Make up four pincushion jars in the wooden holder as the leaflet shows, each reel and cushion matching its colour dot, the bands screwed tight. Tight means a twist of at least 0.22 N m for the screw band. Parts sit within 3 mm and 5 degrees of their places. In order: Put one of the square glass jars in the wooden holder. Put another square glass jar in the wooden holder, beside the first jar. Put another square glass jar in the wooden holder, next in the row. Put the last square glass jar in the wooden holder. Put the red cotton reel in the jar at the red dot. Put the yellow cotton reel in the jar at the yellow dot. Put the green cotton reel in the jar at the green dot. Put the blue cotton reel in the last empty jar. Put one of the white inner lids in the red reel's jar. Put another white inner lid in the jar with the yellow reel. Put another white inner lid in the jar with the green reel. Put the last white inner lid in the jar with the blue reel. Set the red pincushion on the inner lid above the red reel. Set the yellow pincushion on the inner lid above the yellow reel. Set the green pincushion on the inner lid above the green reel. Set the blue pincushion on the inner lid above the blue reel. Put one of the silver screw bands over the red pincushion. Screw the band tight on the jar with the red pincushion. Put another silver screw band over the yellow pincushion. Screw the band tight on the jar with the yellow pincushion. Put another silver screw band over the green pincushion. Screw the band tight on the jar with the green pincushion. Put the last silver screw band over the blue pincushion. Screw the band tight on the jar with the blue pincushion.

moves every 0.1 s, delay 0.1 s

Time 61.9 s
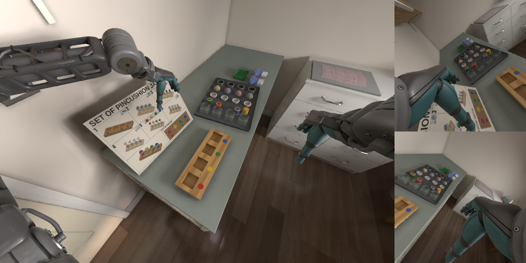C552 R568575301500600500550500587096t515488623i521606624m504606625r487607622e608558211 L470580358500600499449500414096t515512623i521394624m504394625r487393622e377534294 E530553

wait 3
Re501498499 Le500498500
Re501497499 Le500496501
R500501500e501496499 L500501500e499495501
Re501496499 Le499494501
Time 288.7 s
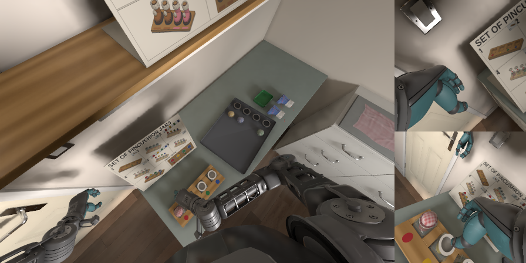C568 R489682233500600500410500544049t515515625i524579625m507579626r490541566e592636261 L392664233500600500558500418029t515475624i524431625m506431626r490460566e378537180 E481569

R527500548500502500500e535471521
R527500547500502500500e533469519
R526500546500502500500e532469515
R527500547e530469512
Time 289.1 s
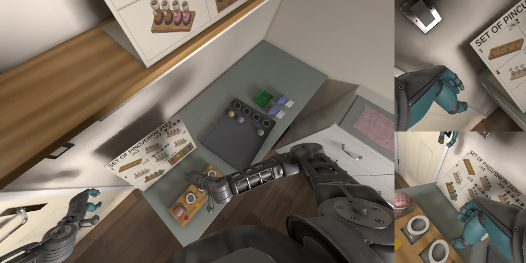C568 R501682253500600500411500546049t515515625i524579625m507579626r490541566e608624270 L392664233500600500558500418029t515475624i524431625m506431626r490460566e378537180 E481569

R527500547500501500500e528468509
R527499547500502500500e525468507
R526500547
R526500547500502500500
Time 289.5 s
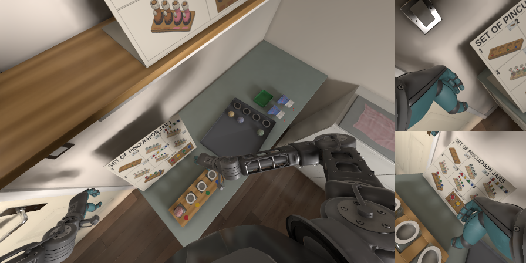C568 R513682274500600500412500548049t515515625i524579625m507579626r490541566e620610274 L392664233500600500558500418029t515475624i524431625m506431626r490460566e378537180 E481569

R527499547
R527500547500502500500
R527499547
R527499547500501500500
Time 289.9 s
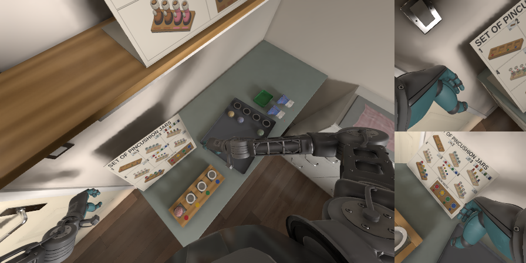C568 R524682294500600500413500550049t515515625i524579625m507579626r490541566e628598275 L392664233500600500558500418029t515475624i524431625m506431626r490460566e378537180 E481569

R527500547500502500500
R526500547
R527500546500501500500
R527499547500502500500
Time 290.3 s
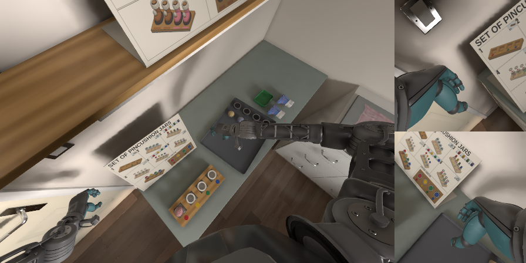C569 R536682315500600500414500552049t515515625i524579625m507579626r490541566e632590276 L392664233500600500558500418029t515475624i524431625m506431626r490460566e378537180 E481569

R527499547e498487508
R526500547501502500500e496487510
R526499547e494491510
R527500546500501500500e493498508
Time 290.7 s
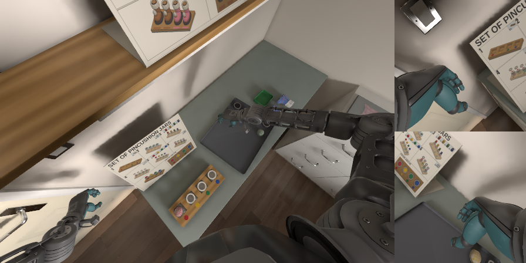C568 R548682335500600500416500554049t515515625i524579625m507579626r490541566e631584279 L392664233500600500558500418029t515475624i524431625m506431626r490460566e378537180 E481569

R527500546500502500500
R526501546
R526509544500501500500
R523519540500501500500
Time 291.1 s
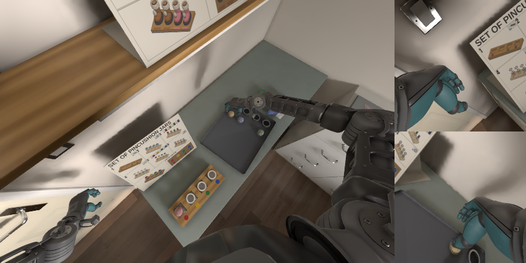C569 R560683355500600500417500555049t515515625i524579625m507579626r490541566e627585282 L392664233500600500558500418029t515475624i524431625m506431626r490460566e377537180 E481569

R516530528
R510536517501501499500
R505533508
R502524503501501499500
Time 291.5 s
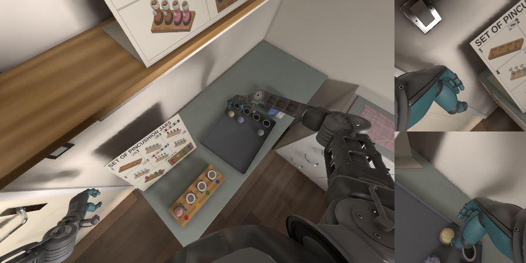C568 R566696366500600499418500557049t515515625i524579625m507579626r490541566e618597286 L392664233500600500558500418029t515475624i524431625m506431626r490460566e377537180 E481569

R501512501
R501504500
R500501500500500500500
hold
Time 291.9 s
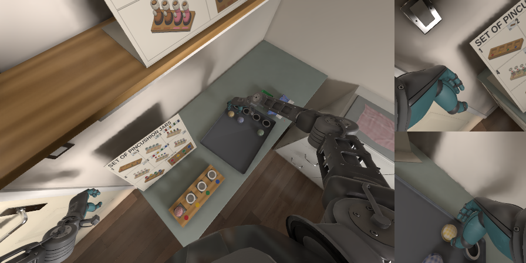C569 R567701366500600500418500557049t515515625i524579625m507579626r490541566e614601286 L392664233500600500558500418029t515475624i524431625m506431626r490460566e377537180 E481569

hold
hold
R499506499
R498514498
R497519498
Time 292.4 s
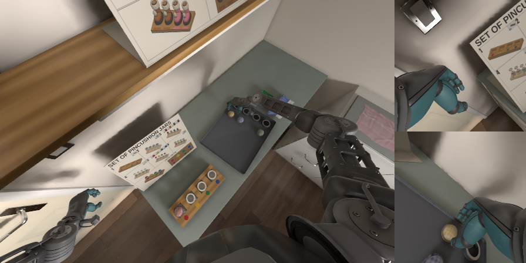C568 R566702366500600500418500557049t515515625i524579625m507579626r490541566e613602286 L392664233500600500558500418029t515475624i524431625m506431626r490460566e377537180 E481569

R498518499
R499515500
R500510500
R500505500
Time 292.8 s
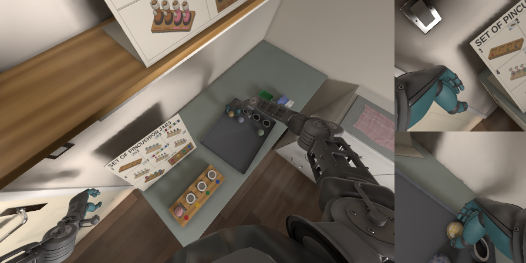C569 R565709366500600500418500557049t515515625i524579625m507579626r490541566e608607286 L392664233500600500558500418029t515475624i524431625m506431626r490460566e377537180 E481569

hold
hold
Rt500506500i500495500m499494500
hold
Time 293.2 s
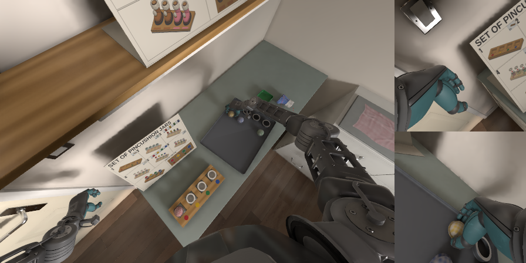C568 R565710366500600500418500557049t515515625i524579625m507579626r490541566e607608286 L392664233500600500558500418029t515475624i524431625m506431626r490460566e377537180 E481569

Rt500505500i500495500m500494500
Rt500505500i500495500m500494500
Rt500505500i500495500m500494500
Rt500500499i500495500m500499499
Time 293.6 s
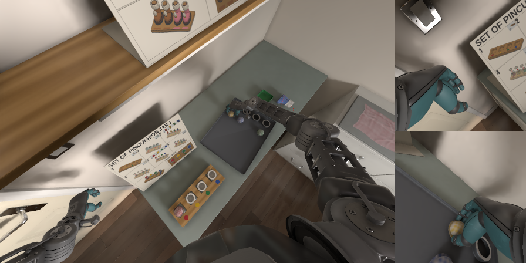C568 R565710366500600500418500557036t515521625i524572625m506572626r490541566e607608286 L392664233500600500558500418029t515475624i524431625m506431626r490460566e377537180 E481569

Rt500504499i500499500m500498499
Rt500510498i499498499m500496498r500500499
Rt501515498i499497499m500494499r500500497
Rt501514497i499495499m500494498
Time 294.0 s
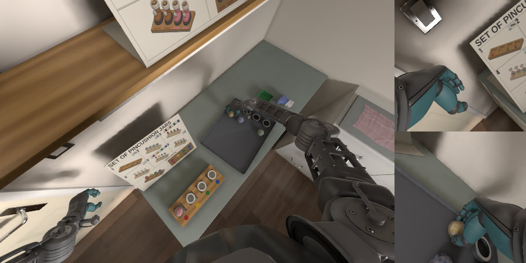C569 R565710366500600500418500557035t515521624i524571625m506571625r490541565e607608286 L392664233500600500558500418029t515475624i524431625m506431626r490460566e377537180 E481569

Rm500493498r500500497
Rt501512498r500500497
hold
Rr500500497
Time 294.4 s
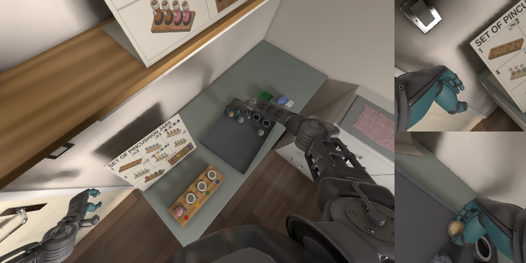C568 R565710366500600500418500557034t515522624i524571625m506571625r490541561e607608286 L392664233500600500558500418029t515475624i524431625m506431626r490460566e377537180 E481569

hold
Rr500501497
hold
hold
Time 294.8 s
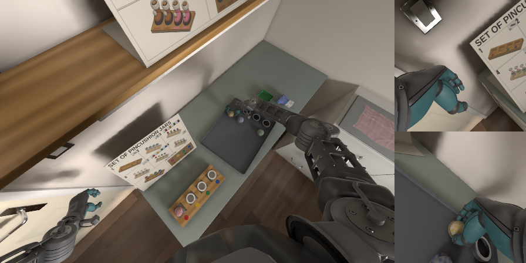C568 R565710366500600500418500557034t515522625i524571625m506571625r490542558e607608286 L392664233500600500558500418029t515475624i524431625m506431626r490460566e377537180 E481569

R500488499r500501498e510488503
R498475497e521477502
R496464492e529469500
R491460482500499500500e532465497
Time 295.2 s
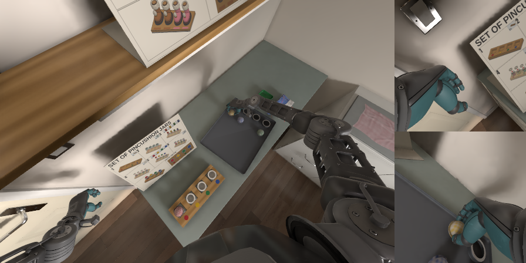C568 R565703365500600500418500557034t515522625i524571625m506571625r490543556e611603286 L392664233500600500558500418029t515475624i524431625m506431626r490460566e377537180 E481569

R485462471500498500500e531464494
R481468463499498501500e526468492
R478477458499498501500
R476484455499498501500
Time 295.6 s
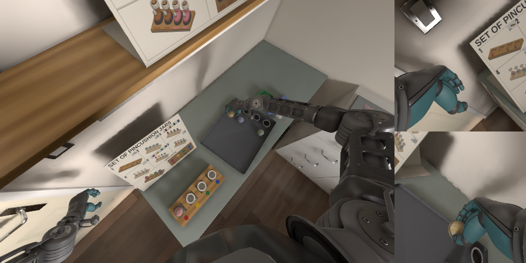C568 R558687352500600501417500555034t515522625i524571625m506571625r490543555e624588284 L392664233500600500558500418029t515475624i524431625m506431626r490460566e378537180 E481569

R474491453
R475495453499498500500
R475498453
R475500452499498500500
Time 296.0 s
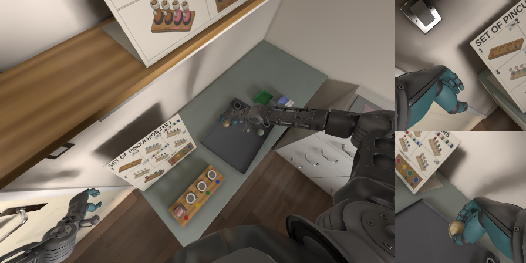C569 R548684332500600500415500553034t515522625i524571625m506571625r490543555e630583280 L392664233500600500558500418029t515475624i524431625m506431626r490460566e378537180 E481569

R475500453
R476500454500498500500
R476501453500498500500
R475501453500498500500
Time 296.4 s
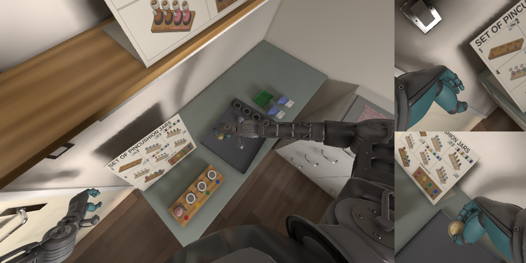C568 R537684311500600500414500551034t515522625i524571625m506571625r490543555e632587276 L392664233500600500558500418029t515475624i524431625m506431626r490460566e378537180 E481569

R475501453
R476501453500498500500
R476500453e491518500
R475500453499498500500
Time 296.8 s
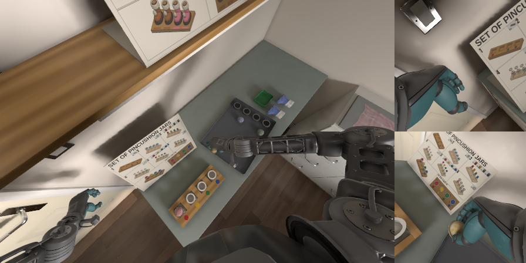C569 R526684291500600500413500549034t515522625i524571625m506571625r490543555e630595274 L392664233500600500558500418029t515475624i524431625m506431626r490460566e378537180 E481569

R475501453
R476501452500498500500
R476501452500498500500
R476500453500498500500
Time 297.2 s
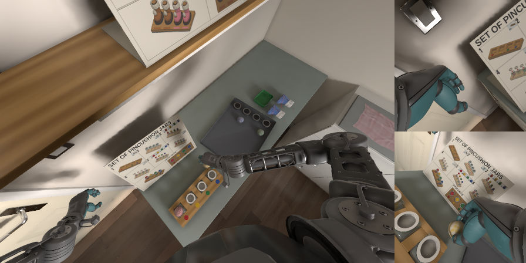C569 R515683270500600500412500547034t515522625i524571625m506571625r490543555e624605274 L392664233500600500558500418029t515475624i524431625m506431626r490460566e378537180 E481569

R476501453500498500500e475530495
R475501453500498500500
R475501453500498500500
R476502453500498500500
